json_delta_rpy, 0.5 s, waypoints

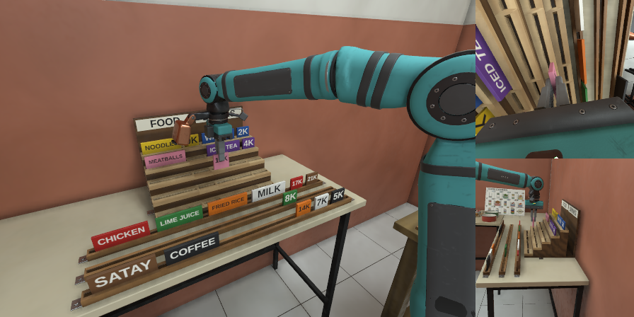R 594 399 154, 0 -1 -100, -96 -29 0, 7. Base. Camera -137 458 463, 91 -15 -40, -17 -99 -2

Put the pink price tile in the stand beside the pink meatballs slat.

{"arm": {"position": {"x": 90.9, "y": 81.6, "z": 61.0}, "rotation": {"roll": 0.1, "pitch": -0.1, "yaw": 0.0}, "grip": 0.00}, "base": {"forward": -0.1, "left": -0.2, "turn_left": 0.0}}
